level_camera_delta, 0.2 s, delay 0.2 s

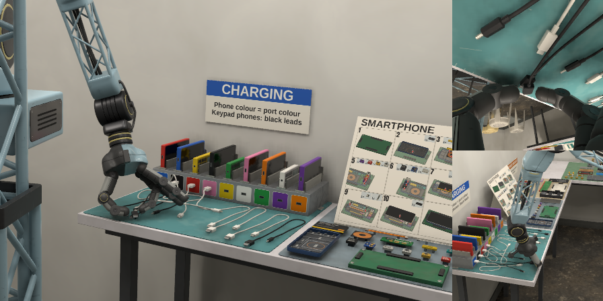R -206 480 1522, 26 89 -36, 94 -15 30, 22, tips 0 -24 158, 30 125 157, 0 22 160, -30 125 157. Camera 495, 1 20 98, 100 -5 0

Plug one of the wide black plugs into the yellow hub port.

R500506500t500500500i500500501m500500500r500499500
